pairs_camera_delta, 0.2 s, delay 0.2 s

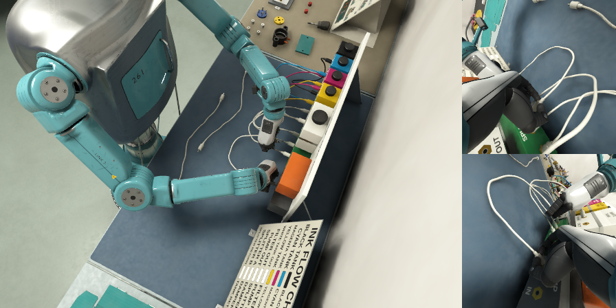R 130 96 1119, 33 56 76, 42 -81 41, 1, tips 19 36 106, 18 57 108, 6 45 63. L 143 -43 1166, 38 26 89, 42 -90 8, 1, tips 18 -35 106, 18 -57 107, 7 -45 62. Base. Camera 1088, 6 -43 -90

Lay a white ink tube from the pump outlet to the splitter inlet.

R: position x=+7 y=+2 z=-8 rotation rx=+0.0 ry=+0.1 rz=+0.0 grip=-1 thumb thumb_x=+2 thumb_y=+18 thumb_z=-11 index index_x=+4 index_y=-17 index_z=-12 middle middle_x=+0 middle_y=+0 middle_z=+0 | L: position x=+0 y=+0 z=+0 grip=-1 thumb thumb_x=+0 thumb_y=-7 thumb_z=-3 index index_x=+1 index_y=+8 index_z=-6 middle middle_x=+0 middle_y=+0 middle_z=+0 | base forward=+0 left=+0 turn_left=+0.0
